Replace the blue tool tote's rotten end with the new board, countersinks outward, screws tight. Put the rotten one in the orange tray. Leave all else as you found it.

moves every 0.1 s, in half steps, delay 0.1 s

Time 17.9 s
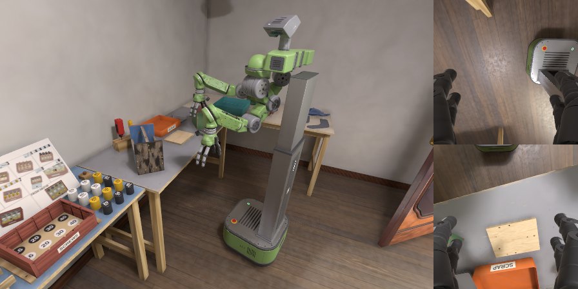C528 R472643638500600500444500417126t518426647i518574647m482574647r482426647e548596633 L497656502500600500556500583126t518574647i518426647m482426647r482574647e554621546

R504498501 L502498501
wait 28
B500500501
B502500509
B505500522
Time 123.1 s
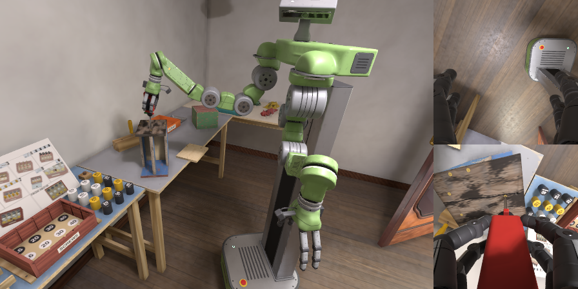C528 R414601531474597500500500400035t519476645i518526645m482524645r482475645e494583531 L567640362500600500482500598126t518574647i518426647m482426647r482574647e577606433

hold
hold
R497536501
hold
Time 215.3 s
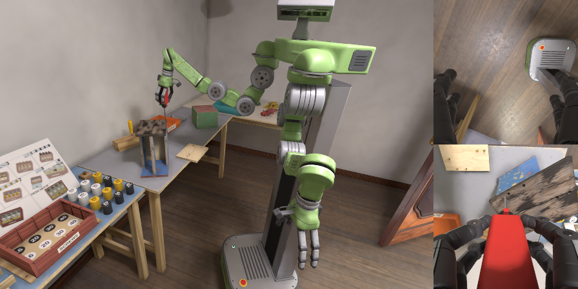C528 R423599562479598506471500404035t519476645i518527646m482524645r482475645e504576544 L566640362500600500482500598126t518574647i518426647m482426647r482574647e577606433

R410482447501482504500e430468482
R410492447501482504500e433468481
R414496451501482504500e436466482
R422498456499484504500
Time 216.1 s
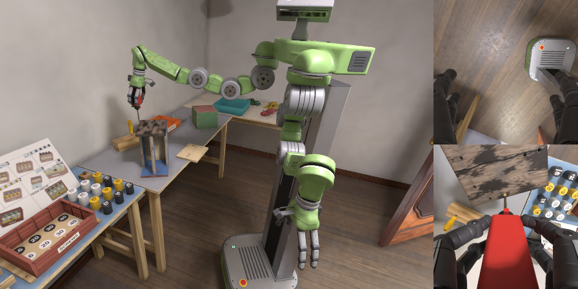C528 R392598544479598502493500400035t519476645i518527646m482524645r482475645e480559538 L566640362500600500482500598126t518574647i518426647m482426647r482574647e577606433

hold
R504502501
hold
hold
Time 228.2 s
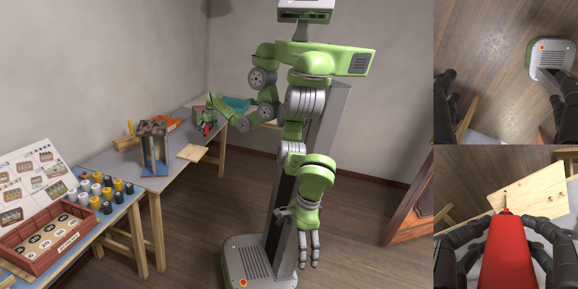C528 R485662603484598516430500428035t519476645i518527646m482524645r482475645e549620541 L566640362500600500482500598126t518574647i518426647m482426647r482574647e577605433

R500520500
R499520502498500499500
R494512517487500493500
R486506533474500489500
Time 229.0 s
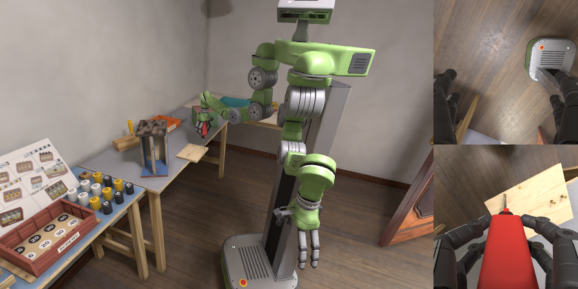C528 R481670611497599491430491429035t519476645i518527646m482524645r482475645e536615557 L566640362500600500482500598126t518574647i518426647m482426647r482574647e577605433

R489496526480500491500
R497486509
R506470496509500505500
R509456486520500509500
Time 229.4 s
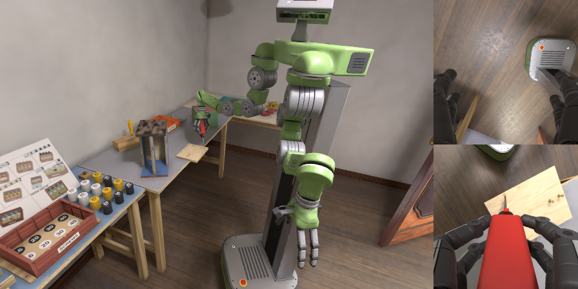C528 R479670615503598478429486431035t519476645i518527646m482524645r482475645e527607570 L566640363500600500482500598126t518574647i518426647m482426647r482574647e577605433

R512442477527502514500
R515436469531502515500
R518436468529500514500
R517442470524500511500
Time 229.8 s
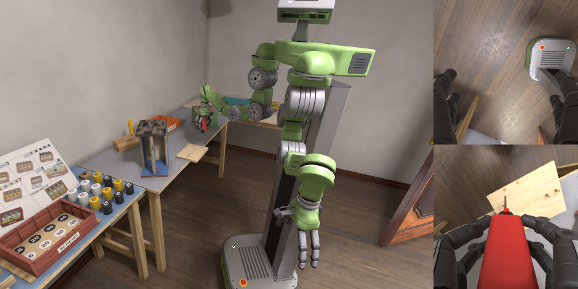C528 R481658611493600498430493429035t519476645i518527646m482524645r482475645e535611558 L566640362500600500482500598126t518574647i518426647m482426647r482574647e577605433

R511462481514500507500
hold
hold
hold
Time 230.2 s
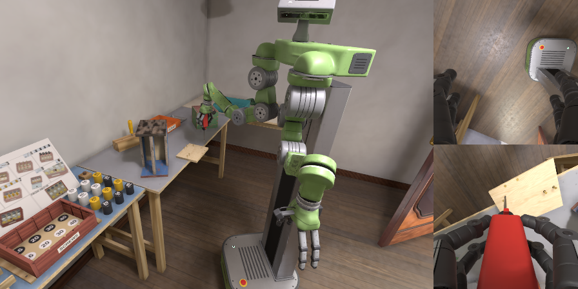C528 R483652608488599507430497429035t519476645i518527646m482524645r482475645e541613550 L566640362500600500482500598126t518574647i518426647m482426647r482574647e577605433

hold
hold
hold
hold
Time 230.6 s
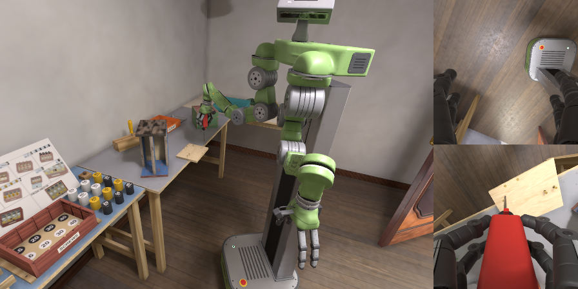C528 R483652608488599507430496429035t519476645i518527646m482524645r482475645e541613550 L566640362500600500482500598126t518574647i518426647m482426647r482574647e577605433

B500500497
B499500485
B499501468
B499501451
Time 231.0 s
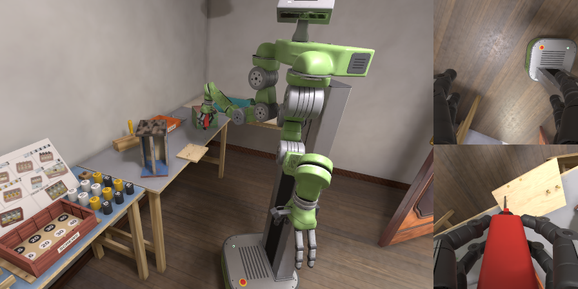C528 R486652611489599507428497431035t519476645i518527646m482524645r482475645e542613551 L563640363500600500485500599126t518574647i518426647m482426647r482574647e576605433

B498501440
B498501438
B498501443
B499500455
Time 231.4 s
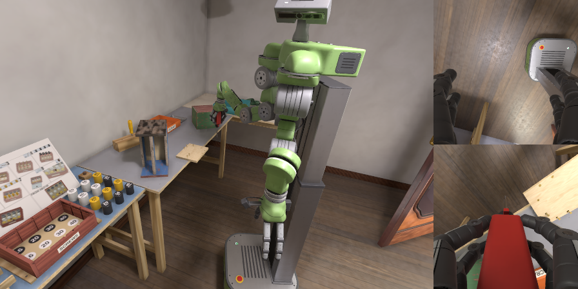C528 R509652626490599509417496444035t519476645i518527646m482524645r482475645e554613557 L544640368500600500502500600126t518574647i518426647m482426647r482574647e568605435

B499500473
hold
hold
hold
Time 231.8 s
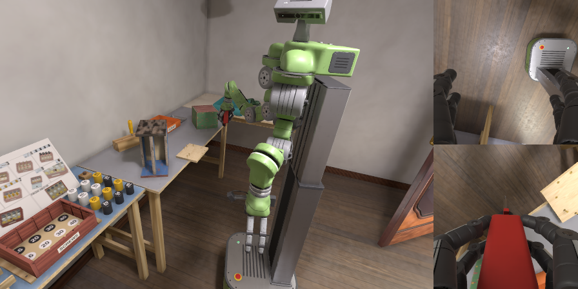C528 R520652631490599509414496450035t519476645i518527646m482524645r482475645e561613560 L536640372500600500508500600126t518574647i518426647m482426647r482574647e564605437

R501496498
hold
hold
hold
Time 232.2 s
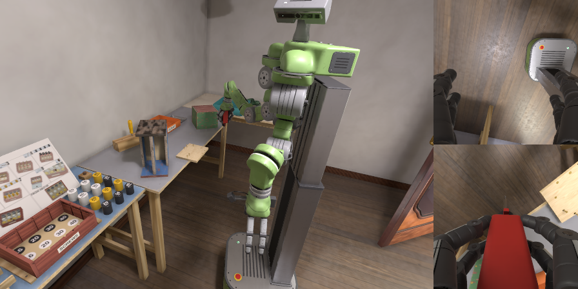C528 R519652631490599510414496449035t519476645i518527646m482524645r482475645e560613560 L536640371500600500508500600126t518574647i518426647m482426647r482574647e564605437

hold
hold
hold
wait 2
L497498490496506499500t500498500i500502500m500502500r500498500
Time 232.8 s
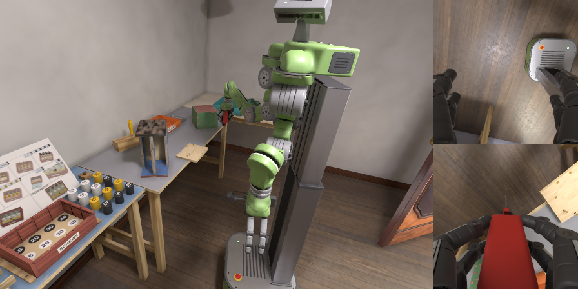C528 R519652631490599510414496449035t519476645i518527646m482524645r482475645e560613560 L536640372500600500508500600126t518574647i518426647m482426647r482574647e564605437

L490494480491512495500t500492500i500508500m500508500r500492500
L481490470484520490500t500488500i500512500m500512500r500488500
L473488463481526487500t500489500i500511500m500511500r500489500
L466486463479528486500t500492500i500511500m500511500r500489500
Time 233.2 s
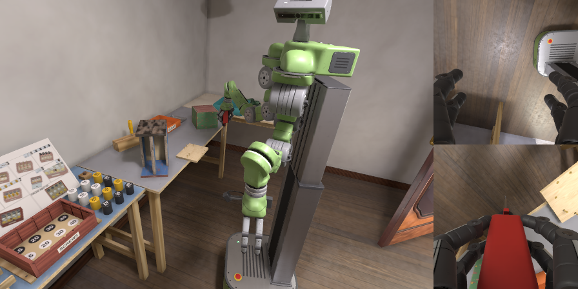C528 R519652631490599509414496449035t519476645i518527646m482524645r482475645e560613560 L533639367505600492519507598111t518564647i518436647m482436647r482564647e563606435

L463486466477528486500t500494500i500511500m500511500r500489500
L461484473478528484500t500495500i500511500m500511500r500489500
L459484479478528484500t500495500i500511500m500511500r500489500
L454484486478528484500t500493500i500511500m500511500r500489500
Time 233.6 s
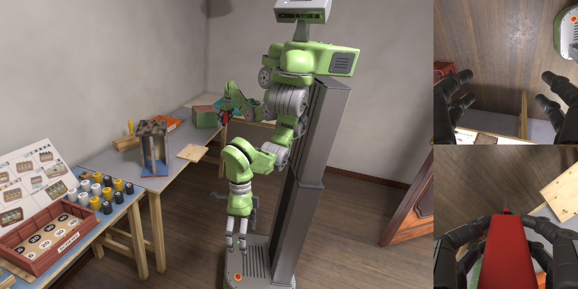C528 R519652631490599510414496449035t519476645i518527646m482524645r482475645e560613560 L525636360513596475540518590090t518555647i518449647m482449647r482551647e560608431

L451486494479528482500t500492500i500504500m500504500r500496500
L447486505481528483500t500491500i500505500m500505500r500495500
L446490515481526481500t500492500
L445492523481526481500t500493500i500517498m500517498r500483498
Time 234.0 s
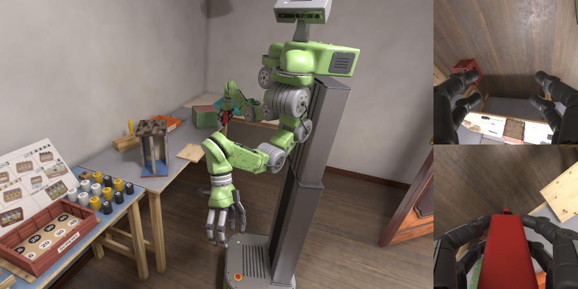C528 R519652631490599510414497449035t519476645i518527646m482524645r482475645e560613560 L514633359519589459560523577072t518545647i518457647m482457647r482543647e556609430

L446492532479526480500t500502500i500501500m500501500r500499500e492498512
Re500498500 L449496542479526480500t500499500e497496516
L452498547481524481500
L456500552482524479500
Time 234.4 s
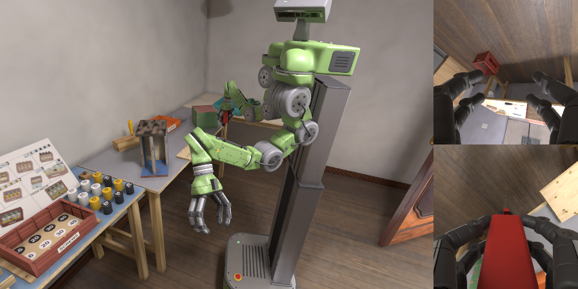C528 R519652631490599510414497449035t519476645i518527646m482524645r482475645e560612560 L503631367523578442576523561065t518542647i518461647m482461647r482539647e554609433

L457500555482526479500
L463502557481526481500
L466500556481526481500
L467500556481526481500
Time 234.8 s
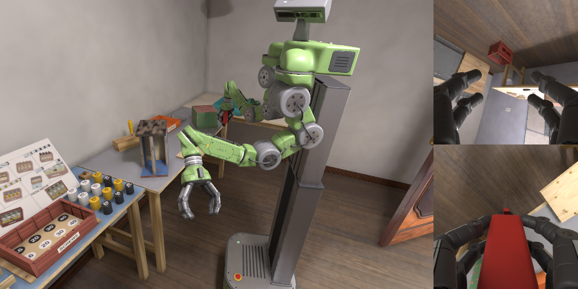C528 R519652631490599510414497449035t519476645i518527646m482524645r482475645e560613560 L494631378522566428589518543066t518541647i518459647m482459647r482541647e554609436

L469500557482526479500
L471502558482526479500
L474500556481526481500
L474500555481528481500
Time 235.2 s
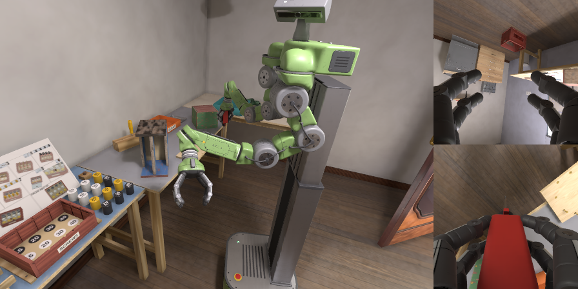C528 R519652631490599510414497449035t519476645i518527646m482524645r482475645e560613560 L487630390516552416597508523066t518541647i518459647m482459647r482541647e553609439

L474498555481528481500
L474498555483526481500
L474498555484526479500
L474498555482526479500
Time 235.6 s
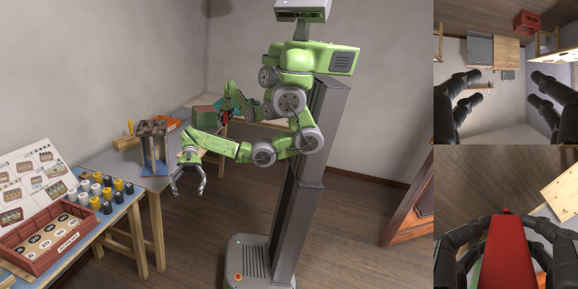C528 R519652631490599510414496449035t519476645i518527646m482524645r482475645e560613560 L481630402505539408600495503066t518541647i518459647m482459647r482541647e553610441

L476498555481528481500
L476498555481528481500
L476498555481526481500
L476496555481526481500
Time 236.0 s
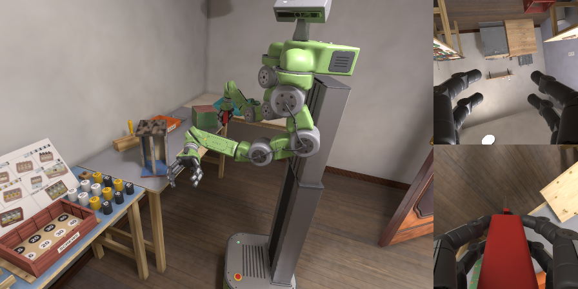C528 R519652631490599510414496449035t519476645i518527646m482524645r482475645e560613560 L474629415491526404597480486066t518541647i518459647m482459647r482541647e551610444

L476496557481526481500
L475498559481526481500
L474498561481526481500
L474498563479528480500
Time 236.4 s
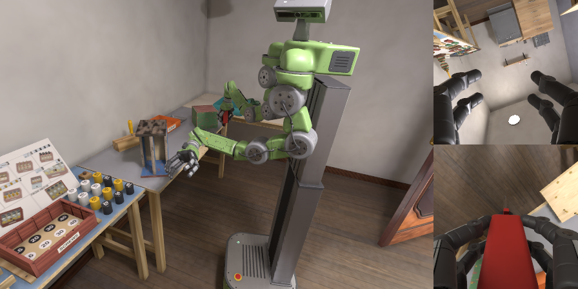C528 R519652631490599510414496449035t519476645i518527646m482524645r482475645e560613560 L468628427476515404589463472066t518541647i518459647m482459647r482541647e549611447

L476500563479528480500
L477500566481526481500
L477500566481526481500
L478500569479526480500
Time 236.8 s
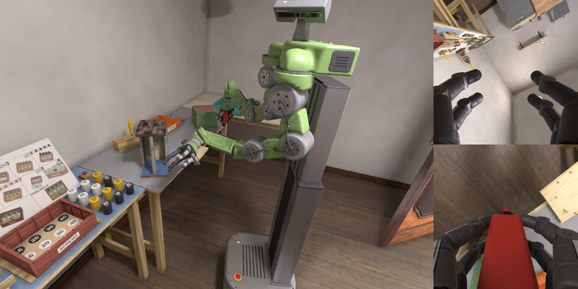C528 R519652631490599510414496449035t519476645i518527646m482524645r482475645e560613560 L462628442460506409576446463066t518541647i518459647m482459647r482541647e548612451

L479502571479526480500
L479500573479526482500
L480502574479526482500
L482504576479526482500
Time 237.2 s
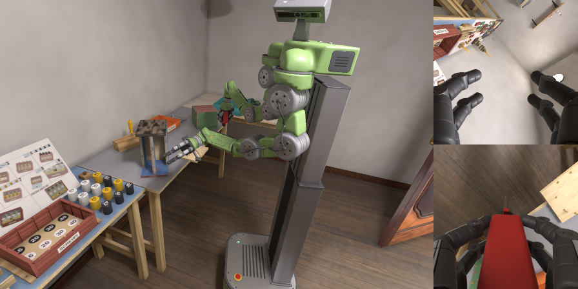C528 R519652631490599510414496449035t519476645i518527646m482524645r482475645e560613560 L457628458444499417560430461066t518541647i518459647m482459647r482541647e546612456

L482506576479526482500
L483506579477526481500
L484506581477528481500
L488506583478528484500
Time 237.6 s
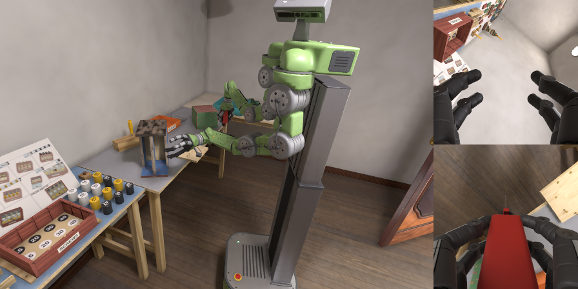C528 R519652631490599510414496449035t519476645i518527646m482524645r482475645e560613560 L452629475430494429543417464066t518541647i518459647m482459647r482541647e544612462

L490508583478526484500
L491508586478526484500
L493510587478528484500
L497512588476528483500
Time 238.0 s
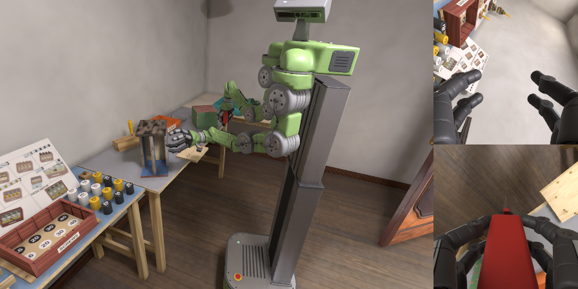C528 R519652631490599510414496449035t519476645i518527646m482524645r482475645e560613560 L449630492419493442528409471066t518541647i518459647m482459647r482541647e544612468

L499512589476528483500
L502510592478528484500
L504512591477528486500
L506514591477530486500
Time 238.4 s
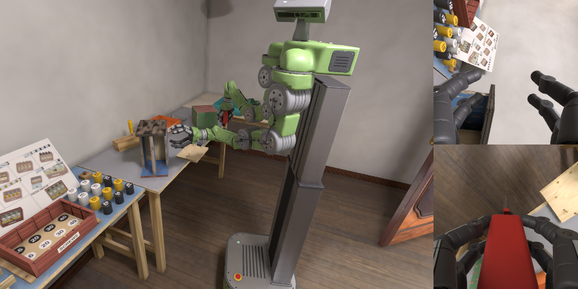C528 R519652631490599510414496449035t519476645i518527646m482524645r482475645e560613560 L448633515407495462512402485066t518541647i518459647m482459647r482541647e543611474

L507512589477530486500
L506510574483524488500
L505508553488518492500
L501504526493510495500
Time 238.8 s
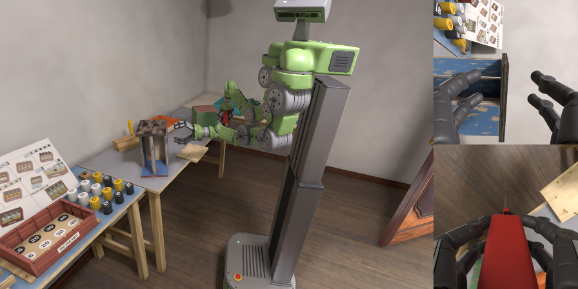C528 R519652631490599510414496449035t519476645i518527646m482524645r482475645e561613560 L449636531402498479502400498066t518541647i518459647m482459647r482541647e543609480

hold
hold
hold
hold
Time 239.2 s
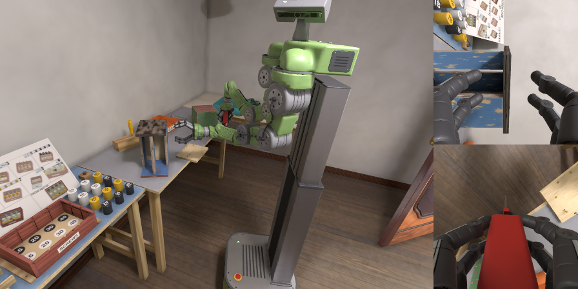C528 R519652631490599509414496449035t519476645i518527646m482524645r482475645e561613560 L449637535401500483500400501066t518541647i518459647m482459647r482541647e543609481

hold
L504496495
hold
L504496495
hold
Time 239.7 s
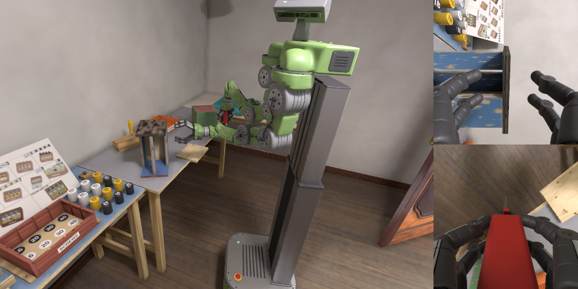C528 R519652631490599509414496449035t519476645i518527646m482524645r482475645e560613560 L449636535401500483500400501066t518541647i518459647m482459647r482541647e544609481

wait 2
L501498498i500501500m500501500r500499500
L490498503t500495500i500505500m500505500r500495500
L476496508e483496519
L459494515503500499500t500495500i500505500m500505500r500495500
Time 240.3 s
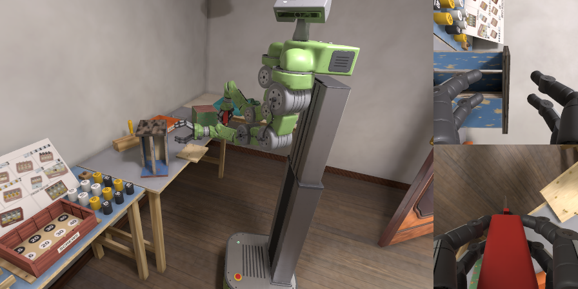C528 R519652631490599509414496449035t519476645i518527646m482524645r482475645e560613560 L448636535401500483500400501063t518540647i518461647m482461647r482539647e543609481

L445496517t500495500i500505500m500505500r500495500
L440496508t500494500i500505500m500505500r500495500
L438498495t500494500i500505500m500505500r500495500
L443498488t500494500i500505500m500505500r500495500
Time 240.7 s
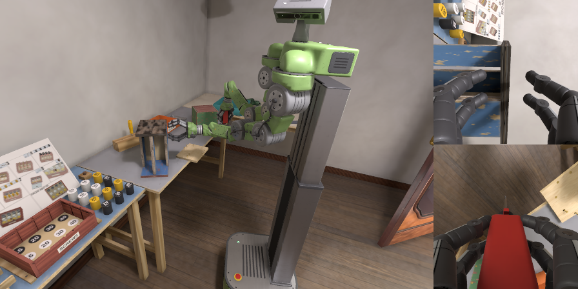C528 R519652631490599510414496449035t519476645i518527646m482524645r482475645e560613560 L437636538402500482500400500050t518533647i518467647m482467647r482533647e536606488

L452496487t500494500i500506500m500506500r500494500
L465498490t500494500i500506500m500506500r500494500
Re499496504 L479498493t500494500i500506500m500506500r500494500e487508500
Lt500494500i500506500m500506500r500494500
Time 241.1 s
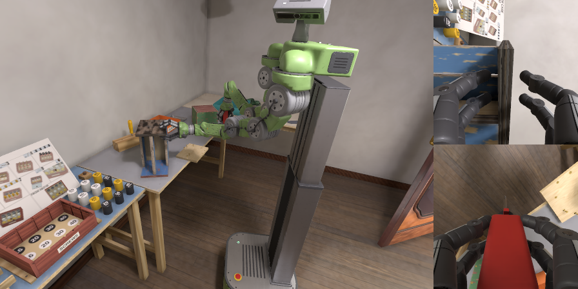C528 R519652631490599510414496449035t519476645i518527646m482524645r482475645e560613560 L427636537402500483500400500036t518525647i518473647m482473647r482527647e529603490

Lt500494500i500506500m500506500r500494500
Lt500494500i500506500m500506500r500494500
L501498496t500494500i500506500m500506500r500494500
Lt500494500i500506500m500506500r500494500
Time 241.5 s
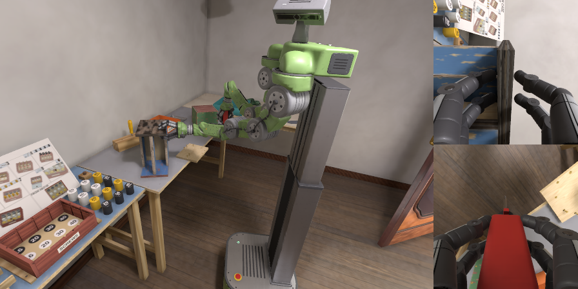C528 R519652631490599509414496449035t519476645i518527646m482524645r482475645e561613560 L425636536401500483500400500021t518517647i518480647m482480647r482520647e529605489

Lt500494500i500506500m500506500r500494500
L503498497t500499500i500506500m500506500r500494500
Li500501499m500501499r500494499
Lt500489496i500513495m500512495r500488495
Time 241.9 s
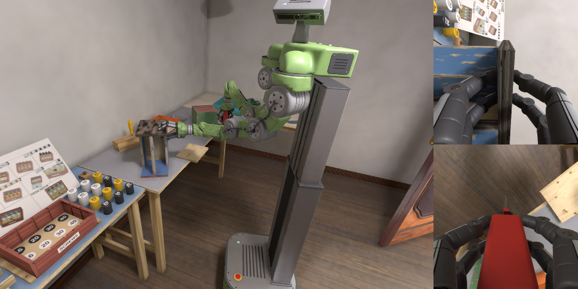C528 R519652631490599509414496449035t519476645i518527646m482524645r482475645e561613560 L425636536401500483500400500012t518513648i518485648m482485648r482514647e528605489

Lt500473486i500533481m500533481r500468481
Lt500463475i500548463m500548463r500453463
Lt500460470i500551456m500551456r500451457
Lt500461471m500551457
Lr500452459
Lt500462472i500551457
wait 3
R514500507503502497500e502494501 L503476497
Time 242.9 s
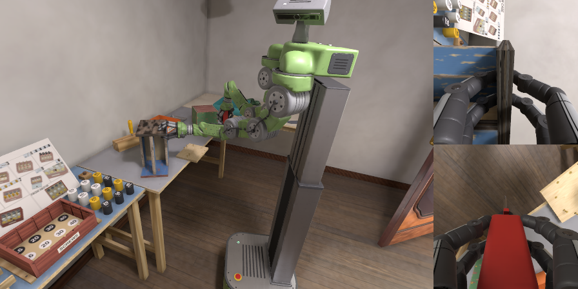C528 R519652631490599509414496449035t519476645i518527646m482524645r482475645e561613560 L425636536401500483500400501007t518510646i518487646m482487646r482511646e528605489

R531506519507502492500 L505450498e511498487
R551512531514504486500 L509416503502502501500e521506478
R565518538517506483500 L522408510500506500500e526508475
R573516540518508479500 L546424531496516499500
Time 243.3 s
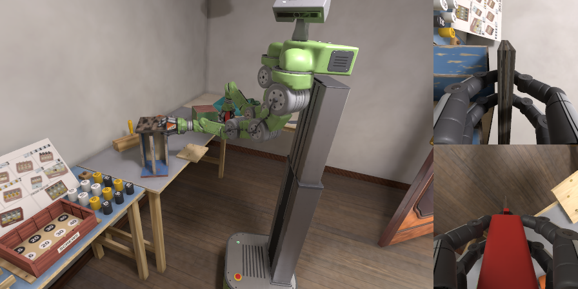C528 R525655635496599514413504451035t519476645i518527646m482524645r482475645e561613559 L426628537401502483498400501007t518510646i518487646m482487646r482510646e531605486

R575516541519508477500 L569470550493524495500
R575512539519506477500 L582502563492528493500
R573508539516506478500 L579512564492528493500
R561506530513504481500 L564514552493522495500
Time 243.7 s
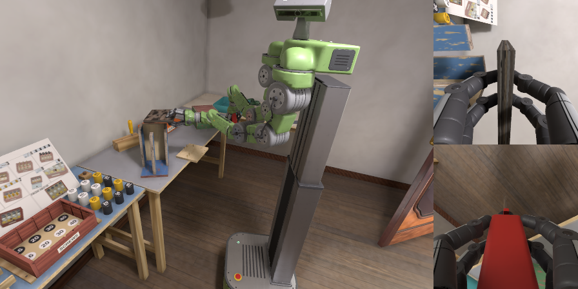C528 R540659645512596526413523457035t519476645i518527646m482524645r482475645e563615559 L438620547400506498494400506007t518510646i518487646m482487646r482510646e539607482

R546504520512504485500 L547510536494516498500
R525500509 L526502518498510499500
hold
R503494497
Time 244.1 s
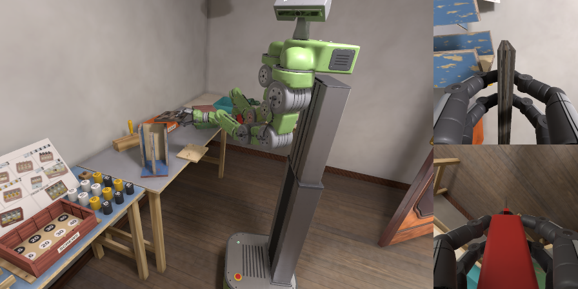C528 R550660650523592532415535461035t519476645i518527646m482524645r482475645e564616559 L448623557401509511492401512007t518510646i518487646m482487646r482510646e544608480

hold
hold
hold
hold
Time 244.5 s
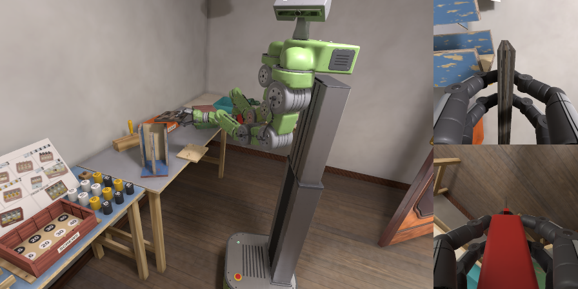C528 R550660650523592533415535461035t519476645i518527646m482524645r482475645e564616559 L448623556401509511492401511007t518510646i518487646m482487646r482510646e544609480

hold
hold
B501500499
B505498497
R503496497 B511494493
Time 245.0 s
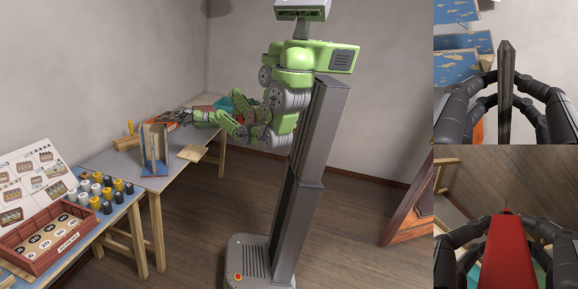C528 R550660650523592533415535461035t519476645i518527646m482524645r482475645e564616559 L448623557401509511492401511007t518510646i518487646m482487646r482510646e544609480

B517490489
R497500501 L497500503502500501500 B524487484
L497502503 B530483480
B536480477
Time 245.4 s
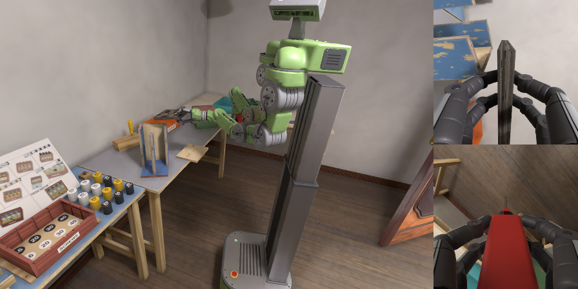C528 R550660655524592532413535464035t519476645i518527646m482524645r482475645e560616564 L445622564401509514493401511007t518510646i518487646m482487646r482510646e538608486

B541477474
B546475470
B549472467
B553469465
